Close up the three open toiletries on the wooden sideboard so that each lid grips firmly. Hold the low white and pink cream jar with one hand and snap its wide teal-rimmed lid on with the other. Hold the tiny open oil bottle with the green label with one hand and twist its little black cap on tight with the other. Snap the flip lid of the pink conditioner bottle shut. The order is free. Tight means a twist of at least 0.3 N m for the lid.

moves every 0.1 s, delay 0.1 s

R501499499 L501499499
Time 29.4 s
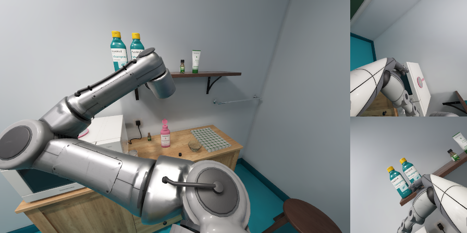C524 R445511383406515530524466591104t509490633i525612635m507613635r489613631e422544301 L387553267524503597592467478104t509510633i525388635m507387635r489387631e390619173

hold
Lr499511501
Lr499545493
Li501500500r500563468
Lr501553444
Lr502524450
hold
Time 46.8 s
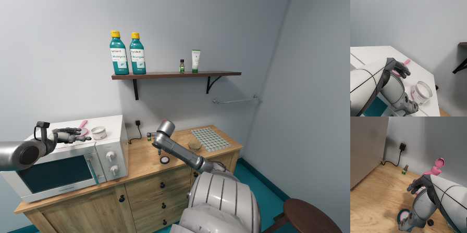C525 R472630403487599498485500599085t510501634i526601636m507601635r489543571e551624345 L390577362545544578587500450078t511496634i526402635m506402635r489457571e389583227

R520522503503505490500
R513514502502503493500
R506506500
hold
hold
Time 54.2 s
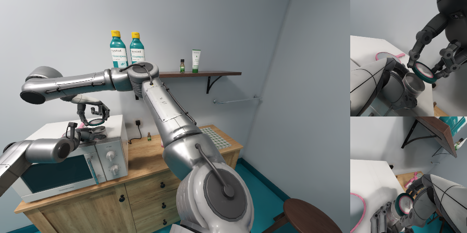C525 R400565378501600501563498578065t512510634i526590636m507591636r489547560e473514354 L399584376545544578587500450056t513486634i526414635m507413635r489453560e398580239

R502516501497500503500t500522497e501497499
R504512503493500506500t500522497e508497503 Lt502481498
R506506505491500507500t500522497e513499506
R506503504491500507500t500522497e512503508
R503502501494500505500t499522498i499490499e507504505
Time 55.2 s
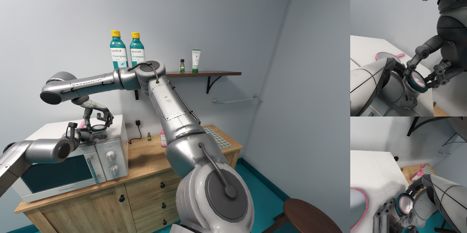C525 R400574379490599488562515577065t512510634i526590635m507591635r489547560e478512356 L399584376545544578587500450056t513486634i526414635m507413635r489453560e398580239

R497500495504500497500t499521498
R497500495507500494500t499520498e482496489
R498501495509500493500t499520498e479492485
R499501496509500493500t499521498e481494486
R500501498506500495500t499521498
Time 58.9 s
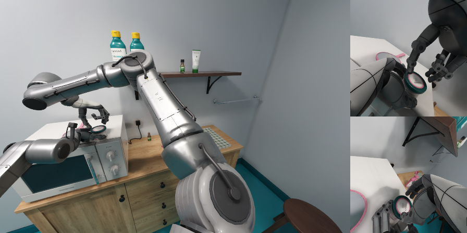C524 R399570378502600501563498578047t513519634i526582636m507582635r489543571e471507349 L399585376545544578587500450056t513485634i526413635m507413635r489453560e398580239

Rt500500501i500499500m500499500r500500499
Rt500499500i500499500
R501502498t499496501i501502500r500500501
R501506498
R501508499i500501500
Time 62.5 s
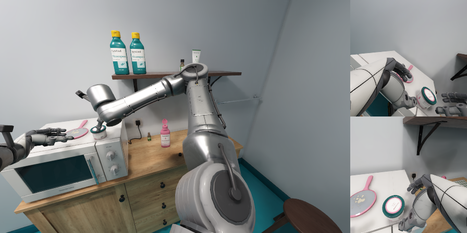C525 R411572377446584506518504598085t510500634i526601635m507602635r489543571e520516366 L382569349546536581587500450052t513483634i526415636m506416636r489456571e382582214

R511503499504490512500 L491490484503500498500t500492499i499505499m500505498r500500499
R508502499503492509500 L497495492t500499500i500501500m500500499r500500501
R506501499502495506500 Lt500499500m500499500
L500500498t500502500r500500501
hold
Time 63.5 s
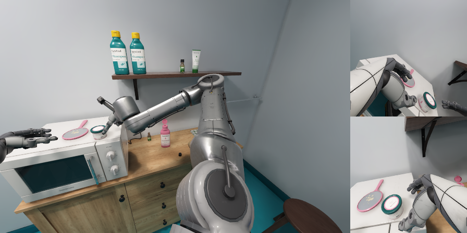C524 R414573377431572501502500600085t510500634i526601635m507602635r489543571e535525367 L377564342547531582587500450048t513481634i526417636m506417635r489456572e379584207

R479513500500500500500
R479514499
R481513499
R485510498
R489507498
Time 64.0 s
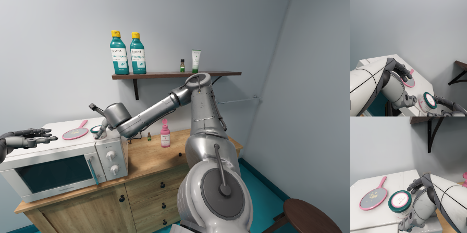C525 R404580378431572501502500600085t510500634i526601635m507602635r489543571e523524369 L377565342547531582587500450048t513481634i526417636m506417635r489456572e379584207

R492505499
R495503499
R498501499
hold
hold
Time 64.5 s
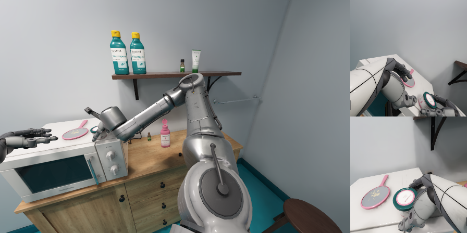C525 R400584378431572501502500600085t510500634i526601635m507602635r489543571e518525370 L377565342547531582587500450048t513481634i526417636m506417635r489456572e379584207

Rt500501500i500498500m500498500
R500499498t501505500i500494500m500494500
Rt501508500i500491500m500491500
Rt502510500i500490500m500490500
Rt502511500i500489500m500490500
Rt502510500i500495500m500495500
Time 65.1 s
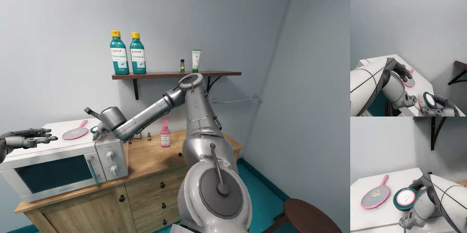C525 R400584378431572501502500600066t512509634i526591635m507591635r489543571e518525370 L377565342547531582587500450048t513481634i526417636m506417635r489456572e379584207

Rt501504500i500495500m500495500
Rt500504500i500497500m500498500
Rt501515498i499491499m500492498r500500497
Rt502527495i499487498m500488497
Rt502530494i499485498m500486497r500500497
Rt502530494i499484498m499485497r500500497
Rt502527495i498485498m499486497r500500497
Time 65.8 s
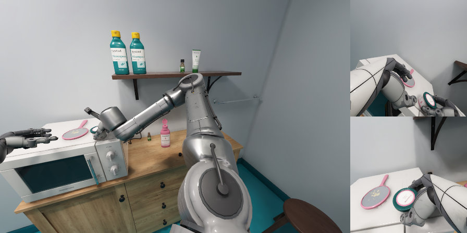C525 R400584378431572501502500600056t513515634i526586635m507587635r489543568e518525370 L377565342547531582587500450048t513481634i526417636m506417635r489456572e379584207

Rt501524496i498487499m499487498r500500497
Rt501522497i499488499m500489498r500501497
Rt501519497i499490499m500491498r500501497
Rt501517498i499491499m500492499r500501497
R501498499t500516498i499492499m500493499
R502495499t500515498r500501498
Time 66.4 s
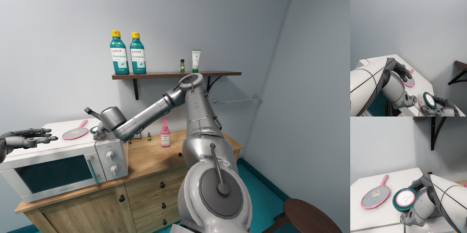C525 R400584378431572501502500600056t513514634i526586636m507586635r489545562e518525370 L377565342547531582587500450048t513481634i526417636m506417635r489456572e379584207

R504492500t500515498
R508488502t500516498r500502499
R514485506t500517498
R523482513t501518498i499491499m500492498
R529482518t500518498
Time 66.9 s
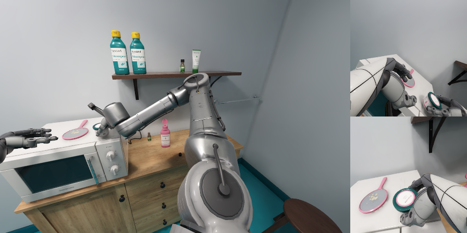C525 R404579380431572501502500600056t513514634i526586635m507586635r489547560e523524369 L377565342548531582587500450048t513481634i526417636m506417635r489456572e380584207

R532484522500501500500t500518498
R533486525t500518498
R532490526t500518498
R531495526t500518498
R529504526t500518498
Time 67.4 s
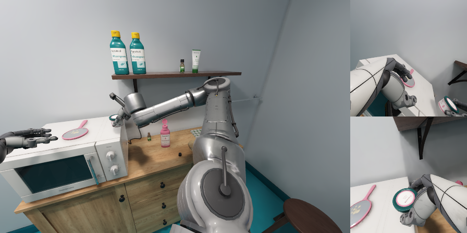C525 R420573393431572502503500600056t513514634i526585635m507586635r489547560e542527366 L377565342548531582587500450048t513481634i526417636m506417635r489456572e379584207

R526513525500501500500t500518498
R521522523t500518498
R516530519t500519498
R511537515501501500500t500519498
R508541512t500518498
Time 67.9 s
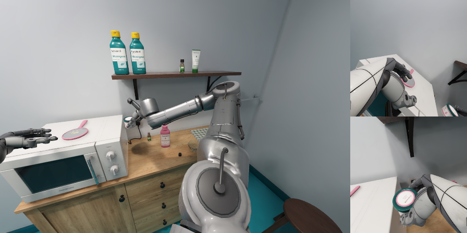C525 R431584406431572502503500600056t513514634i526585635m507586635r489547560e552531364 L377565342547531582587500450048t513481634i526417636m506417635r489456572e379584207

R505544509t500518498
R503545507t500518498
R501544505t500518498
R500540504t500518498
R500532502t500518498e486516509
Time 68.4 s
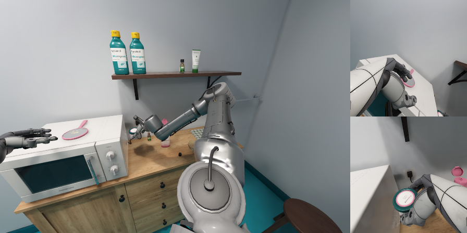C525 R433606411431572503504500600056t513514634i526585635m507586635r489547560e545534367 L377565341547531582587500450048t513481634i526417636m506417635r489456572e379584207

R500524501500501500500t500518498e493522508
R501523501t500518498e496526507
R500527500t500518498e496530507
R499533501t500518498e496535507
R498539501t500518498e493540507
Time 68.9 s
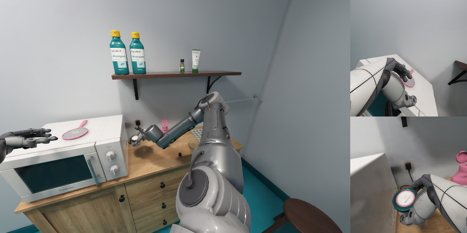C525 R432623412431572503505500600056t513514634i526585635m507586635r489547560e542544371 L377564341547531582587500450048t513481634i526417636m506417635r489456572e379584207

R498543501t500518498e495544506
R497542500t500518498e493546504
R496537499t500518498e492543502
R493529497t500518498e493537500
R493520497t500518498e494530499
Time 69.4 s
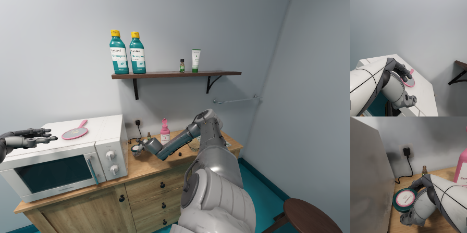C525 R430645413431572503505500600056t513514634i526585635m507586635r489547560e539565373 L377564341547531582587500450048t513481634i526417636m506417635r489456572e379584207

R495514497t500518498e496526498
R497509497t499518498
R499505498t499518498
R500502498500501501500t499518498i500491499
Rt499518497e499508499
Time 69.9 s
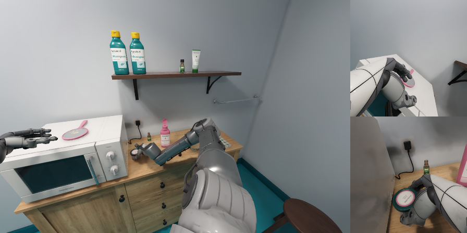C525 R427651413431572504505500600056t513514634i526586635m507586635r489547560e538576372 L377565341547531582587500450048t513481634i526417636m506417635r489456572e379584207

R500501498500500500500t499518497 L501499499
Rt499518498
Rt499519498
Rt499512499i499494499m500494499
Rt500503500i500499500m500499500
Rt500499500i500501500m500501500e499508499
hold
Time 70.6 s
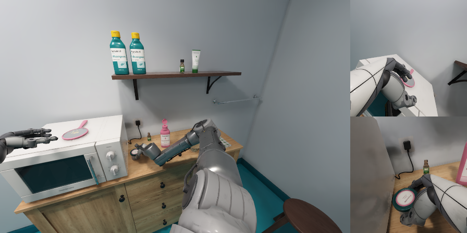C525 R427651413430572504505500600057t513514634i526586635m507586635r489547560e538577372 L377565342547531582587500450048t513481634i526417636m506417635r489456572e379584207

Rt500499500i500501500m500501500
Ri500501500m500501500
Rt499497500i500504500m500504500
R501498499t499494500i500508500m500507500r500498504
Rt499491500i499510500m500509500r500499506
Rt499492500i499509500m500509500r500499506
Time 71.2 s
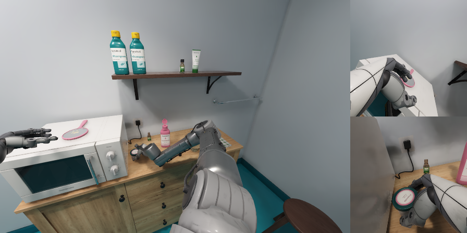C525 R427652412430572504505500600067t512509634i527591636m507592635r489546561e539578371 L377564342547531582587500450048t513481634i526417636m506417635r489456572e379584207

Rr500499506
hold
Rr500498504
Rr500499502e500505499
R500498499
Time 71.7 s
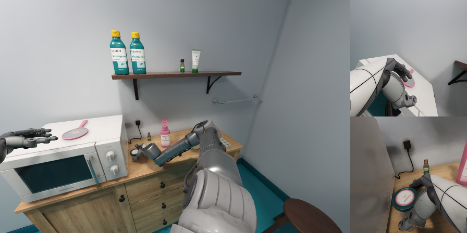C525 R427652412430572504505500600083t510501634i526600636m507601635r489544570e539578371 L377564342547531582587500450048t513481634i526417636m506417635r489456572e379584207

Re501508498
R501497499
R503496498e503506498
R505494498e505504498
R509492498e510502497
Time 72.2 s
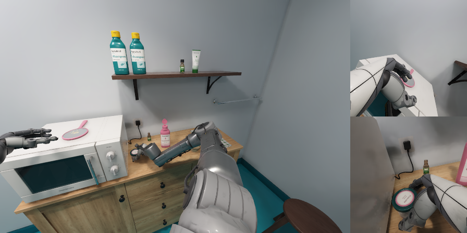C525 R428651413430572504505500600083t510501634i526600636m507601635r489543571e541580371 L377565342548531582587500450048t513481634i526417636m506417635r489456572e379584207

R514488498e515499496
R520484498e519496495
R522480500500501499500t500501500i500498500m499497500e520492495
R521475503500504499500t501505500i500495500m499494500e517490496
R516470508501507498500t501508500i500491500m500491500e510490498
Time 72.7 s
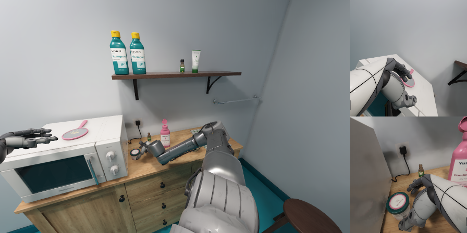C525 R435646412431572504505500600083t510501634i526600636m507601635r489543571e550578368 L377565342548531582587500450048t513481634i526417636m506417635r489456572e379584207

R508468515501511497500t502510500i500490500m500490500e500493501
R501469521501515496500t502511500i500489500m500489500
R497473524501517497500t502510500i500495500m500495500
R495478526501518498500t501503500i500495500m500495500
R495484527501518499500t500503500i500497500m500497500
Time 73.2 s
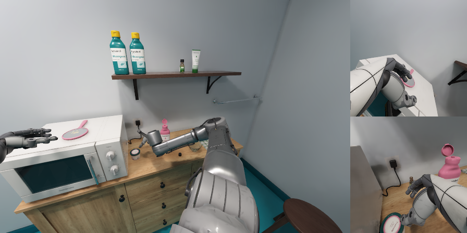C525 R439630422437575519527498596055t513515634i526586636m507586635r489543571e549573370 L377565342547531582587500450048t513481634i526417636m506417635r489456572e379584207

R496489527502518500500t500502500m500498500
R497494528502518501500t500499500
R498498528502518501500t500501500m500499500e467521503
R500501529502518502500t500507499i500496499m500496499r500500499e467520502
R502503529502518503500t500501500i500499500m501500500e468520500
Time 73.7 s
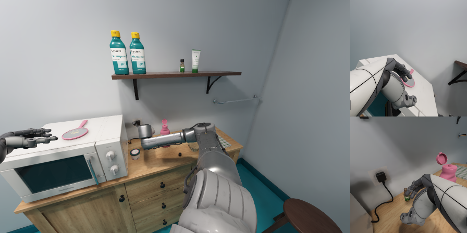C525 R438626438446575539556497583050t513517634i526583636m507583635r489543571e536582371 L377565342547531582587500450048t513481634i526417636m506417635r489456572e379584207

R506505529501518503500t500500501i500501500m500501500r500500501e469519499
R509505528501517503500t500498500r500500501e471515499
R511504525502516502500i500501500
R510502521502513502500
R508501514501509501500
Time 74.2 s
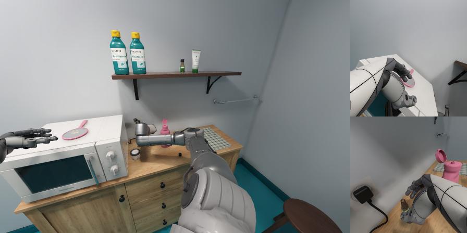C525 R442629454457572555578499562048t513519634i526583635m507583635r489543571e523589371 L377565341547531582587500450048t513481634i526417636m506417635r489456572e379584207

R506500508501506501500
R504499503
hold
hold
hold
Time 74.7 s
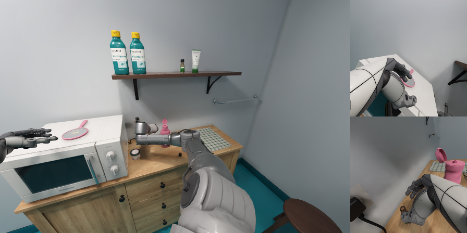C525 R445629459461571559584500555048t513519634i526583635m507583635r489543571e519591371 L377565341547531582587500450048t513481634i526417636m506417635r489456572e379584207

R499504500
R497512502
R495520504
R495524505
R496524505e483511495
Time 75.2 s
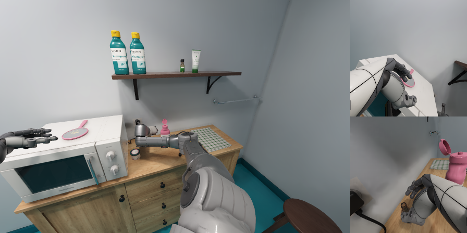C525 R443636461461571559584500555048t513519634i526583635m507583635r489543571e516594370 L377565341547531582587500450048t513481634i526417636m506417635r489456572e379584207

R497521504500500500500
R498515504
R498511502
R499507501
R500505500
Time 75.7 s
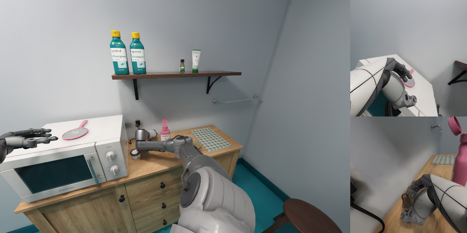C525 R441646464461571559584500555048t513519634i526583635m507583635r489543571e510598368 L377565341547531582587500450048t513481634i526417636m506417635r489456572e379584207

hold
hold
R501498498t500501500i500498500m500499500
Rt501505500i500495500m500495500
Rt501508500i500492500m500492500
Rt501509500i500495500m500490500
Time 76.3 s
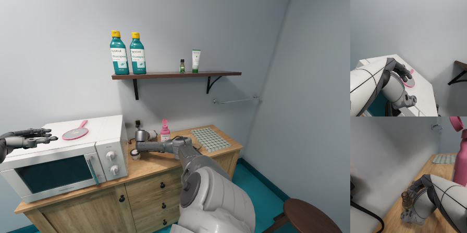C525 R441647464461571559584500555045t514521634i526581635m507581635r489543571e509599367 L377565341547531582587500450048t513481634i526417636m506417635r489456572e379584207

Rt500503500i500495500m500496500
Rt500502500i500496500m500496500
Rt500502500i500498500m500498500
Rt501514497i499494499m500492498r500500497
R500498499t502525493i499489497m500488496
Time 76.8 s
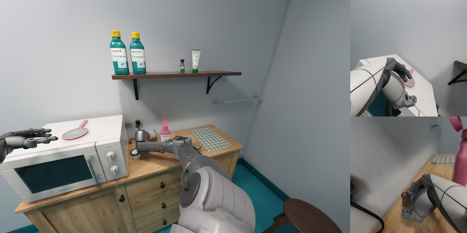C525 R441647464461571559584500555030t515527634i526573635m507573635r489543571e509599367 L377565341547531582587500450048t513481634i526417636m506417635r489456572e379584207

R499498501497500498500t502523493m500488495r500500497
R499498501494500496500t501519494r500500497
R499497500t501515496i499492498m499490497r500500497
R500498499498500499500t500513497i499494499m499491498r500500497
Rt500511498i499495499m499492498r500501497
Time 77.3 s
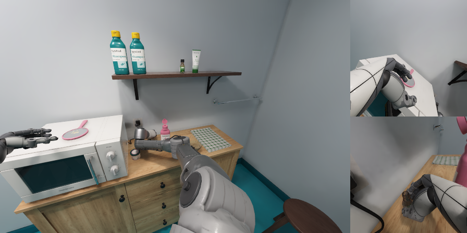C525 R441647465464575556584500555025t515531633i526571635m507572635r489543567e506598367 L377565341547531582587500450048t513481634i526417636m506417635r489456572e379584207

Rt500505499i499498499m500495498r500501497
R500498498t500503499i499499499m500496498
R500496498t500503499i499500500m500497499r500501499
R499491497t500504499r500501501
R499482493501499500500t500507499i500499500m500496499
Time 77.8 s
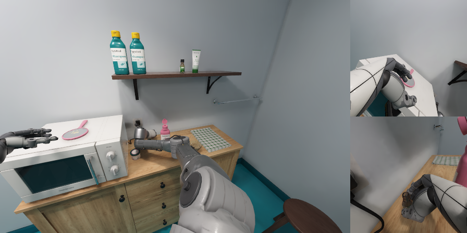C525 R440647464464576555584500555027t515528634i525571635m507572635r489545563e506598367 L377565341547531582587500450048t513481634i526417636m506417635r489456572e379584207

R499474488501497500500t500508498i500498499m500495498r500501500
R500468481500495500500t500508498r500500499e521485507
R501464475500493500500t500508498i500497499m500494498r500501498e527481508
R501461472500492500500t500509498i500496500m500493498r500501498
R500461471499492500500t500511497i500495499m499492497
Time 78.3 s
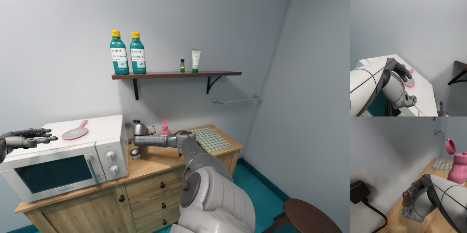C525 R440634457461575553580500560027t515529634i525571635m507572635r489546563e516592370 L378565341548531582587500450048t513481634i526417636m506417635r489456572e379584207

R499461471499492500500t500511497r500500499
R498461471500491500500t500511498i499497499r500500499e519479504
R497461471500491500500t500510498m500493498e515477504
R496460471499491500500t500510498e513477503
R495461471499491500500t500509498m500494498e511479502
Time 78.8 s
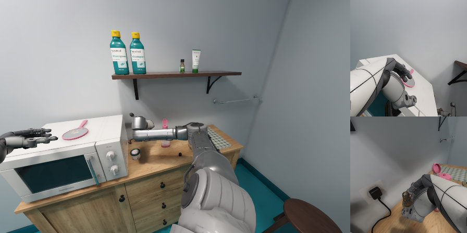C525 R438614442453575547570500571026t515529634i525571635m506572635r489547561e528580373 L377565341548531582587500450048t513481634i526417636m506417635r489456572e379584207

R494462471500490500500t500509498i500498500e508480502
R493463471500490500500t500508499e508481501
R492463470499490500500t500507499e505481501
R490463470499490500500t499507498m500495498
R489465469500489500500t499505499i500499500m500496499r500499501
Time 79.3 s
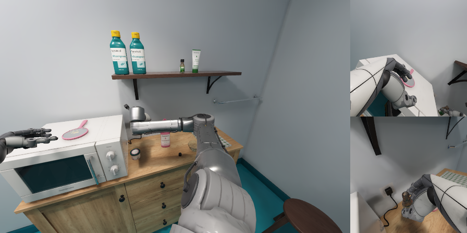C525 R435595427446575538557500582027t515529634i525571635m506572635r489547560e534569374 L377564342548531582587500450048t513481634i526417636m506417635r489456572e379584207

R487466469500489500500t499504499i500500499r500499502
R486467468500488500500t499504499m500497499r500499503
R483470468500488500500t499504499r500499503
R481473467500488500500t499506499i500499500m500496498e489493502
R480477468500488500500t500509498i500497500m500494498r501500500
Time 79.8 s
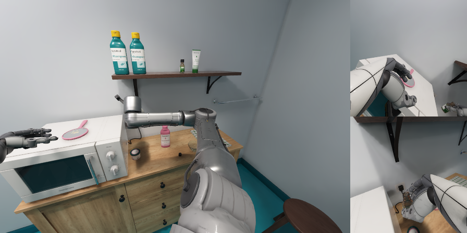C525 R427578411440575526540499592028t515528634i526571635m507572636r489545563e533562374 L377565342548531582587500450048t513481634i526417636m506417635r489456572e379584207

R479480468500488500500t500511498m500493498r500501498
R477485468499488500500t500510498
R476488468499488500500t499509498r499501498
R474493467500487501500t499507499m500494498r500501498
R473497467500488501500t499505499i499499500m500495498r500500499
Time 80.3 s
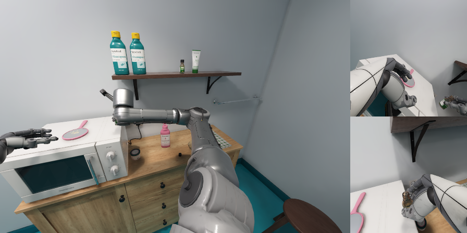C525 R416570396436576514522500598026t515529634i526571635m507572636r489546562e525562375 L377565342547531582587500450048t513481634i526417636m506417635r489456572e379584207

R472501468500488500500t499504499r500499501e474509501
R471505468500488500500t499504499i500501500m500496498r500499502e475510500
R472509470500489501500t499503499m500497499r500499503
R475511473500491501500t499503499r500499504
R482515480500493500500t499504499i500498500
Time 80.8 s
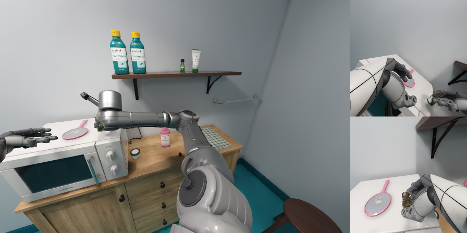C525 R401570379435576500500500600028t515528634i525571635m507572635r489545562e513567375 L377564342547531582587500450048t513481634i526417636m506417635r489456572e379584207

R489514487500496500500t499507499i500497500m500495499r500500501
R496513493t499509498i499496499m500494498r500501498
R500511497500499501500t499508498i499497499r500501497
R501507499t499506499i500499500m500495498
R501503499t499505499m500496498
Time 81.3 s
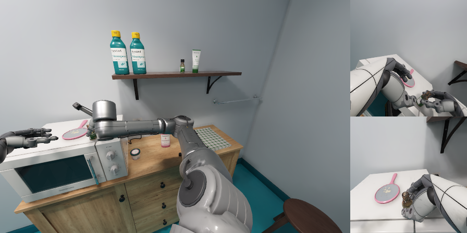C525 R394579372435576495491500600026t515529634i525570635m507571636r489545564e509573375 L378564342547531582587500450048t513481634i526417636m506417635r489456572e380584207

Rt499505499r500500501
Rt499505499m499497499
Rt499504499i500500499r500499501
Rt499504499r500499501
Rt499503500m500498500
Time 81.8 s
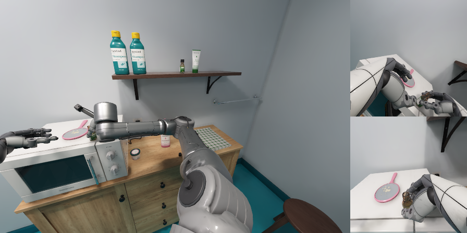C524 R394580372434575494491500600027t515528634i526570635m507571635r489545564e509574375 L377564342547531582587500450048t513481634i526417636m506417635r489456572e379584208

Rt500501500i500500501m500499500
Rt500499500m501500500r500501499
Ri500501501m500501500
Ri500501500
Rt500499500i500502500m500502500
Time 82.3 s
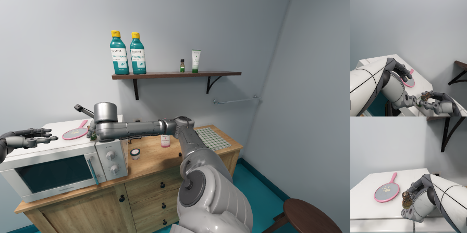C525 R394580372434575494491500600029t515526634i526571636m507572635r489545564e509574375 L377565342547531582587500450048t513481634i526417636m506417635r489456572e379584208

Rt500497500i500503500m500503500
Rt499494500i500508500m500507500r500499502
Rt499493500i500510500m500508500r500498505
Rr500499505
Rm500503500r500499505
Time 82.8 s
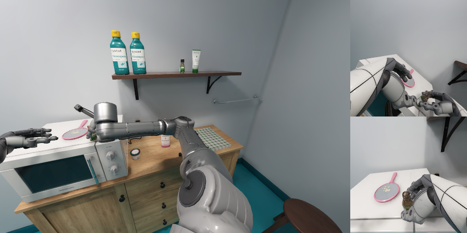C525 R394580372434575494491500600039t514522634i526577636m507578635r489545565e509574375 L377564342547531582587500450048t513481634i526417636m506417635r489456572e379584207

hold
Rm500501500
Rr500500501
hold
R501498498
R501497498
R503495499
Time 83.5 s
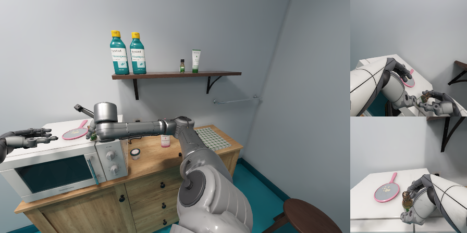C525 R394580372434575494491500600048t513519634i526583636m507583635r489543571e509574375 L377564342547531582587500450048t513481634i526417636m506417635r489456572e379584207

R507494499
R513491499
R518489500
R525487502501499499500e525483502 L502500500
R531487505502497499500t500502500i500497500m500498500 L503502503
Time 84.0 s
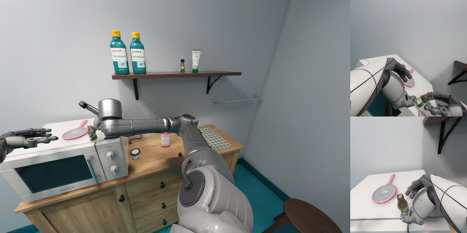C525 R400576372434575494491500600048t513519634i526583636m507583635r489543571e514571375 L378564342548531582587500450048t513481634i526417636m506417635r489456572e379584207

R537492510503494498500i500498500m500499500 L506504507
R540500514505491497500t501509499i499495499m500496499r500500499 L508506510
R540506516507489497500t500501500i500498500m500498500r501500500 L510508513
R538508516507489497500t500502500i500497500e559440478 L509509513
R529508512506491497500t500508498i500495499m500496499r500500498e540416471 L508508512
